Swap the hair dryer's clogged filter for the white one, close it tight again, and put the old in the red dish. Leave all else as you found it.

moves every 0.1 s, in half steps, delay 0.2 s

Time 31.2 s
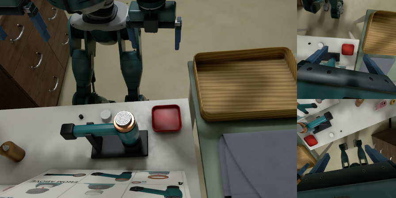C556 R414592362501600500401501513110e350552400 L494616370500600499599500487110e546565425

hold
B502502504
B507508515
B513517530
B519525544
B522530553
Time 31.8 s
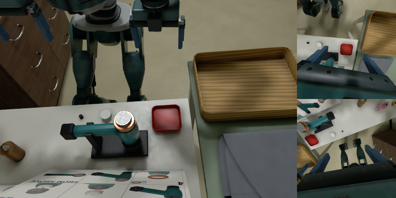C556 R418592359501600499401501511110e352552397 L498616371501600499599499489110e548565425

B524533557
B524532557
B521529551
B517523542
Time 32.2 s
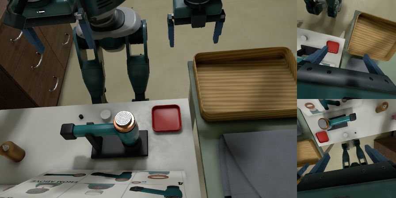C556 R451592348501600500400501493110e381552372 L528616373500600499600500507110e567565437

B512516529
B506507514
hold
hold
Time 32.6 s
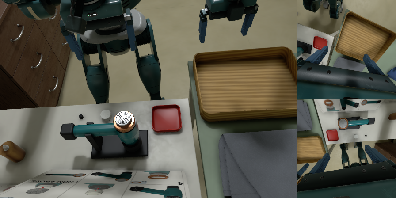C556 R469593344500600500401500484110e396552362 L543616376500600499599500517110e576565444

hold
hold
hold
hold
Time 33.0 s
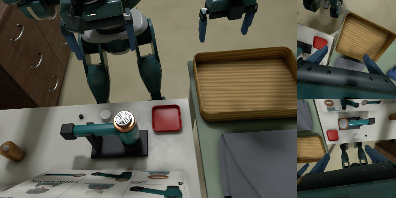C556 R468592344501600500401501484110e395552362 L542616376500600499599500516110e576565444

R485504509500500500460 L515508509500514500462
R471508520501500503460 L535518519502532501500
R452512532500500500460 L558530531502550501500
R441516539500500500460 L572536540500562500500
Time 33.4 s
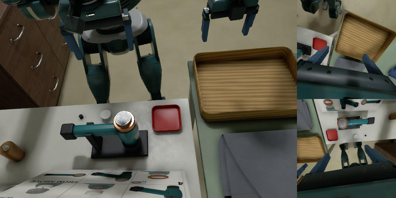C556 R465593346500600500401500484099e392552362 L545618378500600500600500505096e578570446

R449514534500500500460 L557532533500554500500
R465510523502500501465 L537522520500538500500
R473508517 L528516515501530498500
R473508517 L527516514501528498500e500562504
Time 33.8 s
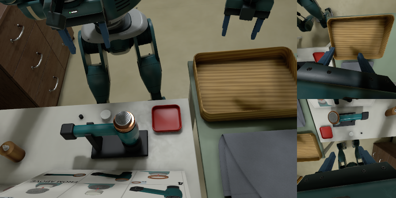C556 R455596353500600499401500484063e380552363 L557624385499600500595501468072e583596451

R475506518 L528516515501526498500e497538512
R475506518 L528516515501526498500e496520521
R464510525 L520518510500546500500e497512524
R445514536e442502518 L508524502500578500500
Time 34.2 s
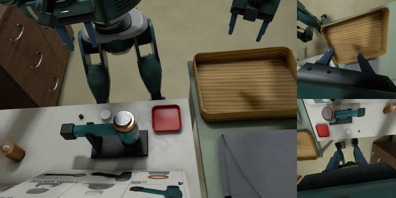C556 R450597356500600500401500484046e376553364 L562627387500600500588500452072e583604452

R442516537e440504522 L475522483498594499500
R453512530 L438512460498594499500
R473508517 L412502444500588500500
R490502505 L406498440500584500500
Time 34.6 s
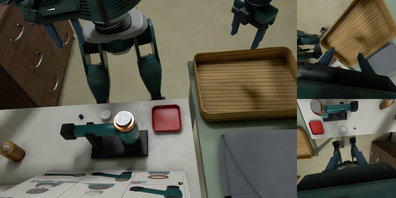C556 R438601364500600500401500484046e363554368 L558632384500600500541500409072e583599452

R497500501 L405494437499582502500e476376413
L404492434499580502500e467398405
L405492432499580502500
L405490432499580502500
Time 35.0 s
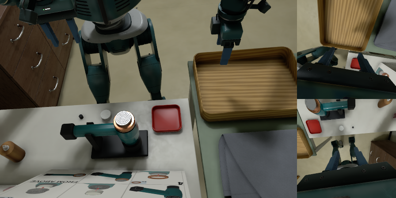C556 R437601365500600500401500484046e362554368 L538631371501600501481501402072e578573434

L405490432498580503500
L405490432498580503500
L406490431499580502500
L406490431499580502500
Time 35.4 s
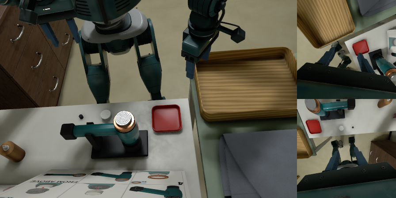C556 R437601365500600500401500484046e362554368 L518629357500600500429500430072e566561413

L417490440499570502500
L437492454499556502500e458510442
L448494463499546502500e480544445
L456496468499540502500e498584442
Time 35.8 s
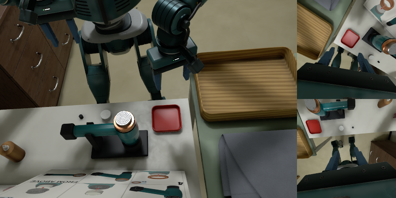C556 R437601365500600500401500484046e362554368 L501627345501600501403501474072e554559396

L475498480499524502500e504574460
L492498490e505538484
hold
hold
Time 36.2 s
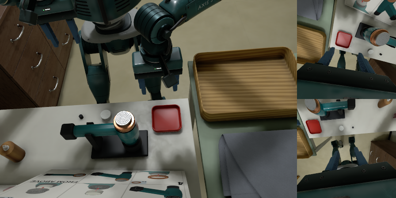C556 R437601364500600500401500484046e362554368 L495627340500600500400500493072e553572387

hold
L502500501
L506498501498500499500
L513496501498498496500
L522494499499496494500e504484512
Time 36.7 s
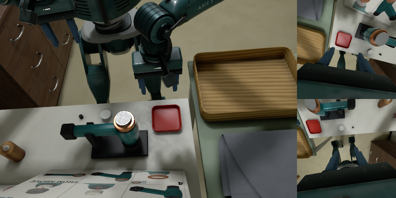C556 R437601365500600500401500484046e362554368 L495627340500600500400500493072e554572388

L530490497497494493500
L539486498495492492500
L546484502496490491500e513478525
L553482502496488491500e513470532
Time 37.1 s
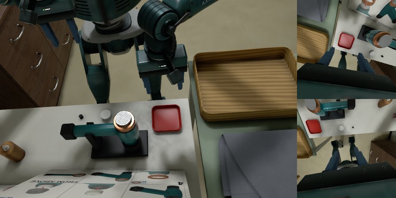C556 R437601365500600500401500484046e362554368 L499625340503600498401503490072e555570390

L561478504496486488500e514472534
L569474507496484488500e516474538
L574472510494482487500e518472544
L578470515494482487500e518470551
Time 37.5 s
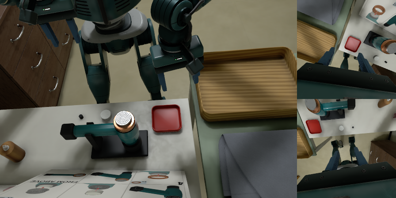C556 R437601365500600500401500484046e362554368 L512621341512599495403511480072e559564398

L582470523495480490500e519472556
L586468527495478490500e522476560
L588468533495476490500e522480563
L586470539495476492500e522484567
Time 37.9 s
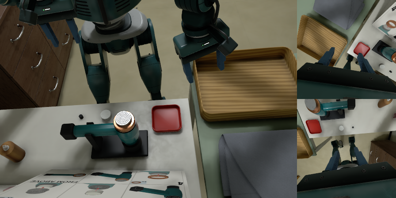C556 R437601365500600500401500484046e362554368 L530614344520598493408517465072e564558410

L583472544494474494500e521490572
L582478550495474497500e520496574
L579484555496474500500e520502574
L572490558496474502500e520510574
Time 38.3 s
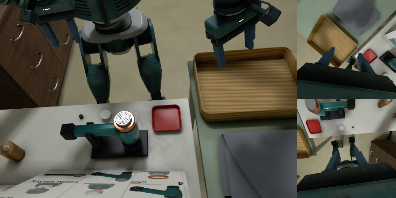C556 R437601365500600500401500484046e362554368 L546609352526596493415519450072e567556421

L564496560497476505500e520518571
L555504560498478508500e519526568
L544512558498480511500e520534564
L535522554497482512500e518540558
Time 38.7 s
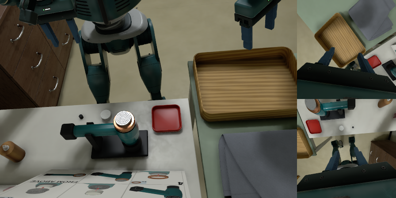C556 R437601365500600500401500484046e362554368 L563606366524597495427515433072e573560441

L526528549499486513500e519546554
L513532543499488516500e516550543
L502536534499492516500e516554536
L493538526498496518500e515558526
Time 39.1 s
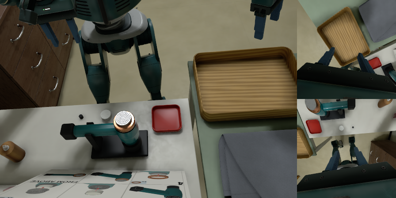C556 R437601365500600500401500484046e362554368 L570610376516599495434507425072e577567451

L484540518500500519500e514558516
L475540510501502517500e513558506
L467538503499506516500e512560496
L460532496499510516500e511556486
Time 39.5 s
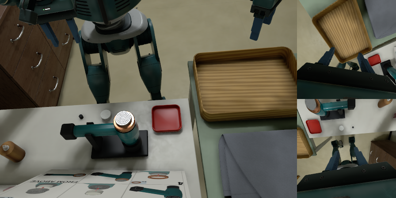C556 R437601365500600500401500484046e362554368 L569619382503600495436498423072e580580457

L453528492501512514500e511550479
L451526488502514513500e509546470
L450520486499518509500e507542466
Re500500500 L448514485500520507500e505536461
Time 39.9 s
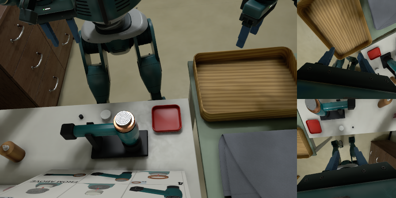C556 R437601365500600500401500484046e362554368 L560626381491599495432490427072e582592454

L448510485500520504500e503528457
L445506483499520502500e503522453
L448504485500520500500e502514452
L455500486501520498500e501506453
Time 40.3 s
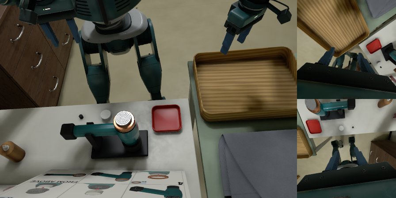C556 R437601365500600500401500484046e362554368 L548630378485599497422486438072e583601444

L458498488499520497500e498500457
L460496489500518496500e499498460
L465494492499518494500e495494459
Re500498500 L469494493500516493500e496490465
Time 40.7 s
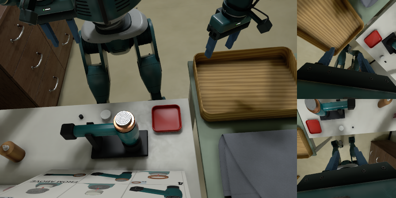C556 R437601365500600500401500484046e362555368 L539630375486599499415488449072e583601436

L473496495500514493500e495488466
L477494495500514493500e497486470
L480494497500512493500e495488474
Re500500500 L482494498500510493500e495486478
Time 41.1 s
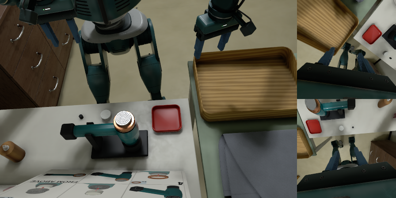C556 R437601365500600500401500484046e362554368 L532628373492600500408493461072e582599427

L487496499500508493500e494486480
L489496498499508494500e495488485
L492496498500506496500e499492490
L496498500500504496500e500496493
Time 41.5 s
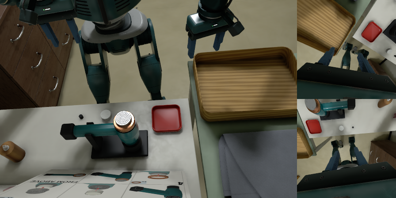C556 R437601365500600500401500484046e362554368 L528627373498600500405498467072e581596422

L496498500e500498496
Le498494496
hold
hold
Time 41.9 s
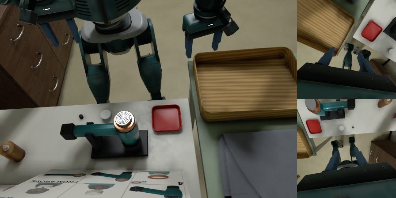C556 R437601365500600500401500484046e362554368 L527627373500600500405500470072e580595421

L487500490500508500500
L471500475499516502500
L450498455499524502500
L437496442500530500500e464488417
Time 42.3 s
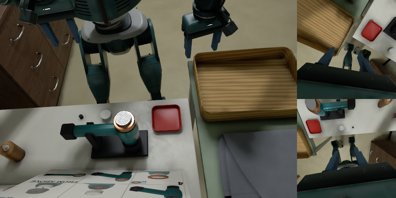C556 R437601365500600500401500484046e362554368 L525627371500600500404500474072e579595417

L425496435500536500500e451476409
L421496430498538499500e444476412
L421496430498538499500e438476417
L421496430499538502500e432476423
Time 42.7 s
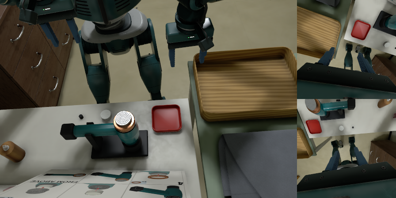C556 R437601365500600500401500484046e362554368 L514626361500600500400500493072e572592403

L421496430499538502500e428476430
L419496429499540502500
L419496429497540501500
L421496430497538501500
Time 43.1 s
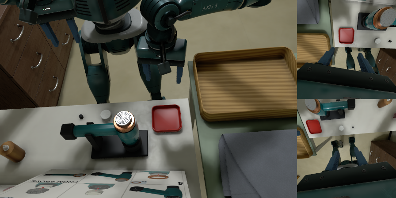C556 R437601365500600500401500484046e362554368 L494625344500600500403500525072e553586383

L424498432499536502500
L430498438499534502500
L446498450497528501500
L463498465498520499500
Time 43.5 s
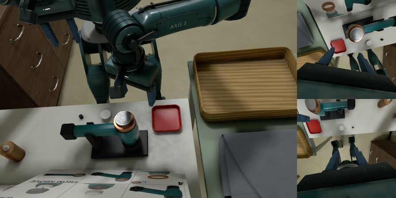C556 R437601365500600500401500484046e362554368 L478624330500600501414500551072e534586372

L481498481
L494500494499502502500
L500500500
hold
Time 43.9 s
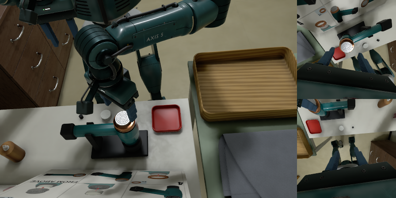C556 R437601365500600500401500484046e362554368 L471624324501600500421500561072e527585369

hold
L500518500e503504499
L500536500501500498500e503510499
L501550498
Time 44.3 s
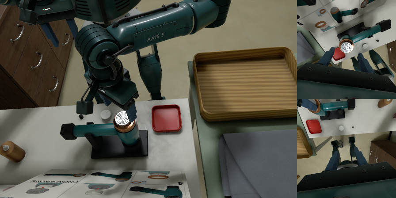C556 R437601365500600500401500484046e362554368 L470624323500600500421500561072e528586369

L499554497
L500550500
L500542500
L500524500
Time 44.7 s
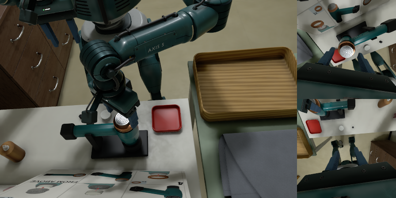C556 R437601365500600500401500484046e362554368 L470634323500600500421500561072e528590369

L500508500
hold
hold
L500500500500500500460
L500500500500500500460
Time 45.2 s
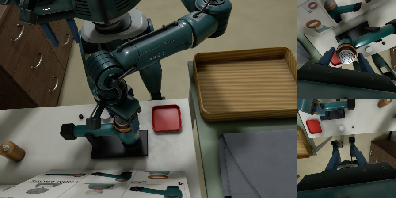C556 R437601365500600500401500484046e362554368 L470639323500600500421500561072e529593369

L500500500500500500460
L500500500500500500460
L500500500500494500490
L500500500500460500490
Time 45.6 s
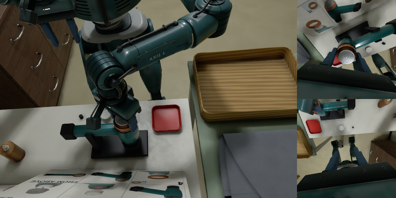C556 R437601365500600500401500484046e362554368 L470639323501600500421500561058e529593369

L500500500500420500490e500496500
L500500500500398500500
L500500500500392500500
L500500500500388500500e500494500
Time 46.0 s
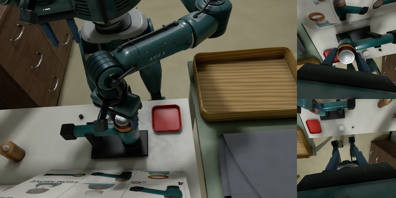C556 R437601365500600500401500484046e362554368 L470639323500600500403500526058e529592369

L500500500500388500500
L500500500500390500500
L500500500501390498500
L500500500501388498500e499490502
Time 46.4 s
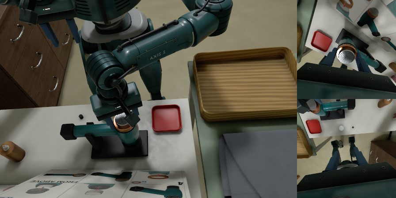C556 R437601365500600500401500484046e362554368 L470639323500600500415500447058e529592369

L500500500501388498500
L500500500501388498500
L502500501501388498500
L502500501501390498500e498496499
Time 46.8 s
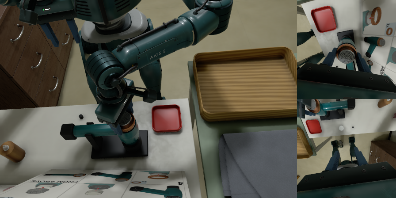C556 R437601365500600500401500484046e362555368 L470639323500600500480500402058e529591369

L500500500501390498500
L500500500502388501500e499490502
L500500500500388500500
L500500500500388500500
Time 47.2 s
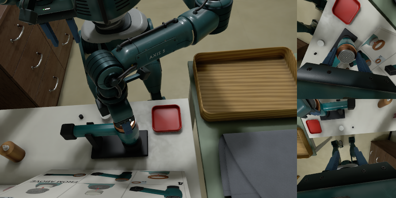C556 R437601365500600500401500484046e362554368 L471639323501600500558499419058e529589369

L500500500500388500500
L500500500500388500500
L500500500500390500500e502492501
L500500500500390500500
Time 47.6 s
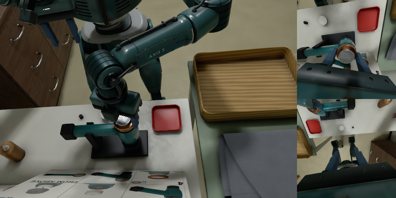C556 R437601365500600500401500484046e362555369 L471639323501600500599499488058e529589369

L500500500500388500500
L500500500500388500500e501490503
L500500500500388500500
L500500500500388500500
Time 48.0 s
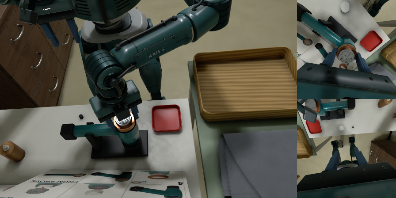C556 R437601365500600500401500484046e362554368 L470639323501600500577499564058e529587370

L500500500500390500500
L500500500500394500500
L500500500500404500500e502486504
L500500500500440500500
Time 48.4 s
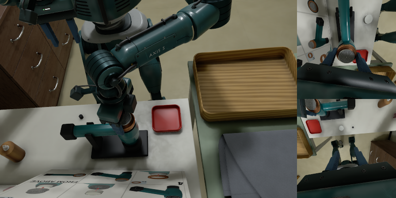C556 R437601365500600500401500484046e362554368 L470639323500600500506500600058e529586370

L500500500500478500500
hold
hold
L500500500500500500510
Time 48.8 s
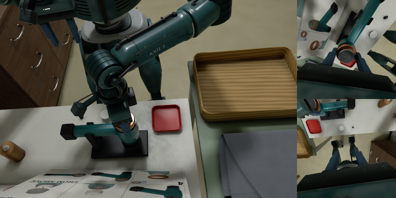C556 R437601365500600500401500484046e362554368 L470639323500600500470500595058e529585370

hold
hold
hold
L500500500500506500500
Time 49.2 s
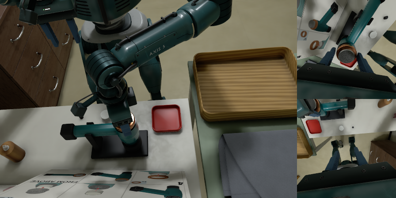C556 R437601365500600500401500484046e362554368 L470639323500600500470500595068e529585370

L500500500500542500500
L500500500500582500500
L500500500500604500500
L500500500500610500500
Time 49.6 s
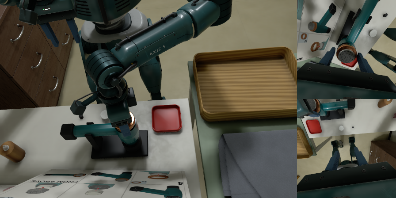C556 R437601365500600500401500484046e362554368 L470639323500600500491500600068e529586370

L500500500500614500500e500502500
L500500500500614500500
L500500500500614500500
L500500500502614501500
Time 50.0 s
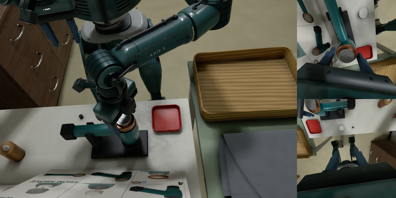C556 R437601365500600500401500484046e362554368 L470639323500600500558500581068e529587370

L500500500502614501500e502502501
L500500500500614500500
L500500500500614500500
L500502500500614500500
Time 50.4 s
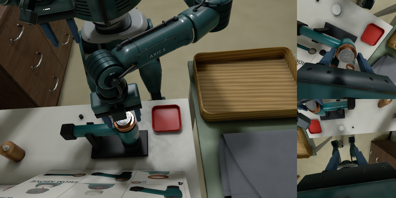C556 R437601365500600500401500484046e362554368 L470639323500600500599500511068e529589370

L501500498500614500500e500502500
L500500500500614500500
L500500500500614500500
L500500500502612501500e500502500
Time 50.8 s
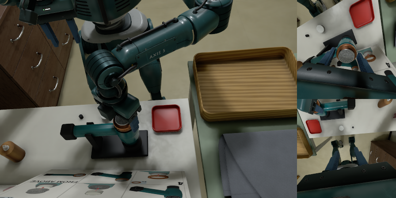C556 R437601365500600500401500484046e362554368 L471639323500600500574500433068e529590369

L500500500500610500500
L500500500500598500460
L500500500500562500460
L500500500500522500460
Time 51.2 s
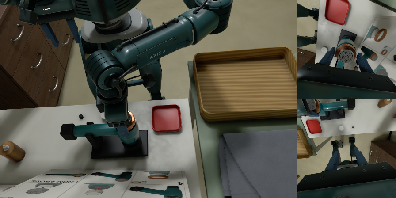C556 R437601365500600500401500484046e362554368 L471638323500600500501500400068e529590369

L500500500500504500490
L500500500500492500490
L500498500500458500490
L500498500500418500500e500494500
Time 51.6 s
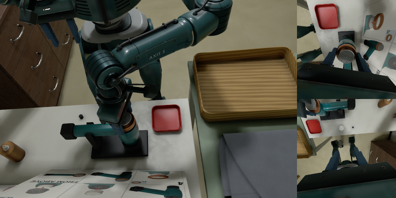C556 R437601365500600500401500484046e362554368 L471639323501600500474500404058e529591369

L500498500500396500500
L500498500500388500500e500492500
L500498500500386500500
L500498500500386500500
